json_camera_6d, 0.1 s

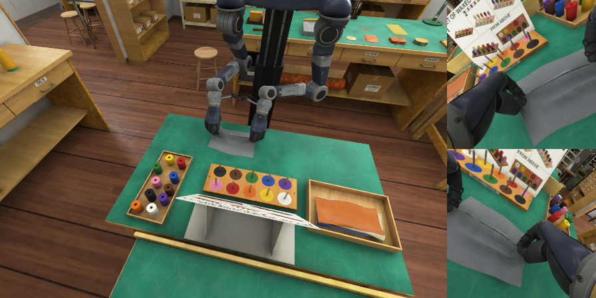R -30 -95 1098, 11 66 74, -22 75 -63, 0, tips 13 46 122, 18 58 125, 3 57 125, -13 52 122, -27 54 110. L 146 -60 1071, -12 62 78, 22 -75 63, 0, tips 15 -45 122, 16 -59 126, 3 -57 125, -12 -51 121, -27 -53 109. Base. Camera 836, 0 -64 -77
{"right": {"position": [-0.030, -0.095, 1.098], "rotation": [0.969, 0.094, -0.228, -0.220, 0.745, -0.629], "gripper": 0.000, "thumb": [0.013, 0.046, 0.122], "index": [0.018, 0.058, 0.125], "middle": [0.003, 0.057, 0.125], "ring": [-0.013, 0.052, 0.122], "little": [-0.027, 0.054, 0.110]}, "left": {"position": [0.146, -0.060, 1.071], "rotation": [-0.968, -0.245, 0.046, 0.219, -0.746, 0.629], "gripper": 0.000, "thumb": [0.015, -0.045, 0.122], "index": [0.016, -0.059, 0.126], "middle": [0.003, -0.057, 0.125], "ring": [-0.012, -0.051, 0.121], "little": [-0.027, -0.053, 0.109]}, "base": [0.000, 0.000, 0.000]}

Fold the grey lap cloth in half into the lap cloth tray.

{"right": {"position": [-0.030, -0.102, 1.090], "rotation": [0.969, 0.094, -0.227, -0.220, 0.745, -0.630], "gripper": 0.000, "thumb": [0.019, 0.072, 0.107], "index": [0.020, 0.038, 0.117], "middle": [0.004, 0.049, 0.121], "ring": [-0.013, 0.052, 0.122], "little": [-0.027, 0.054, 0.109]}, "left": {"position": [0.147, -0.067, 1.062], "rotation": [-0.968, -0.245, 0.045, 0.218, -0.746, 0.629], "gripper": 0.000, "thumb": [0.020, -0.071, 0.108], "index": [0.019, -0.038, 0.117], "middle": [0.004, -0.048, 0.121], "ring": [-0.012, -0.051, 0.121], "little": [-0.027, -0.054, 0.109]}, "base": [0.000, 0.000, 0.000]}
